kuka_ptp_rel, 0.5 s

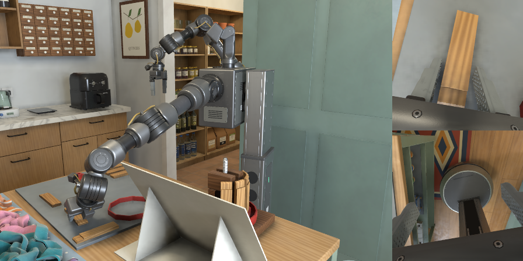R joints 149 -7 -131 100 -31 51 -158, 453 -13 352, 0 0 -100, 0 -100 0, 110. L joints 8 78 -45 23 -40 72 28, 281 806 29, 64 -31 -71, -43 -90 0, 43. Torso joints 738. Base. Camera -524 1581 563, 42 -88 -22, -91 -43 0

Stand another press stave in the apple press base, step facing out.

L: PTP_REL {A1 0.09, A2 0.11, A3 -0.45, A4 0.18, A5 0.62, A6 0.09, A7 0.49}
L: GRIP(4.0)
